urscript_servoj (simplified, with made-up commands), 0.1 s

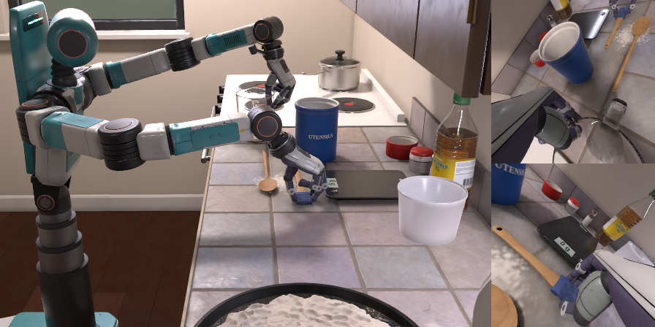R joints 102 45 -85 56 84 -60 6, 748 -356 925, 0 0 -100, 99 11 0, 30, tips 15 19 122, 24 65 123, 6 64 122, -9 30 74, -17 31 65. L joints 113 13 -82 44 90 -94 6, 681 88 1030, -35 17 -92, -83 40 39, 2, tips 15 -40 122, 24 -56 121, 6 -58 123, -8 -31 78, -18 -32 71. Torso joints 268. Camera 619 -1641 1519, -1 93 -37, 100 1 -1
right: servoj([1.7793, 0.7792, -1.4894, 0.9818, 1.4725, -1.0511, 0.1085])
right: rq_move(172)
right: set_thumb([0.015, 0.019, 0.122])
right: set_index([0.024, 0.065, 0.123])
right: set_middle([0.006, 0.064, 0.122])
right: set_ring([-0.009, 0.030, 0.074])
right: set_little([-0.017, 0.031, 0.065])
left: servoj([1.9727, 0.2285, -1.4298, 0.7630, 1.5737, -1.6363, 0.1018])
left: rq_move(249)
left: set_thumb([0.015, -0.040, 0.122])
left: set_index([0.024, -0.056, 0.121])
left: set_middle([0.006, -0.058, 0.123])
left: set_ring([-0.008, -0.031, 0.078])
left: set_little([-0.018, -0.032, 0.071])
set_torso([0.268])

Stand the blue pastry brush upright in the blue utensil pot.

right: servoj([1.7972, 0.7772, -1.4849, 0.9805, 1.4724, -1.0683, 0.1071])
right: rq_move(212)
right: set_thumb([0.018, 0.051, 0.111])
right: set_index([0.021, 0.047, 0.118])
right: set_middle([0.006, 0.050, 0.116])
right: set_ring([-0.009, 0.029, 0.070])
right: set_little([-0.016, 0.030, 0.061])
left: servoj([2.0029, 0.2492, -1.4699, 0.7896, 1.6138, -1.6355, 0.1365])
left: rq_move(255)
left: set_thumb([0.017, -0.055, 0.116])
left: set_index([0.022, -0.050, 0.119])
left: set_middle([0.006, -0.050, 0.119])
left: set_ring([-0.008, -0.031, 0.075])
left: set_little([-0.017, -0.032, 0.069])
